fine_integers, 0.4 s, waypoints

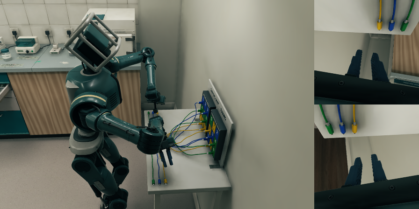R 392 -281 113, 24 -65 -72, 95 33 2, 21. L 390 256 111, 27 64 -72, -94 35 -4, 21. Base. Camera 272 -1084 1016, 6 82 -56, 100 -7 1
39157,-28096,11294,14351,19912,-5467,2122,39044,25608,11139,-14108,19928,5234,2121,0,0,0

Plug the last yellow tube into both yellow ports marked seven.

38060,-29505,4193,17372,17822,-7121,2122,37830,27469,4163,-17065,17929,6921,2121,-13,1,0
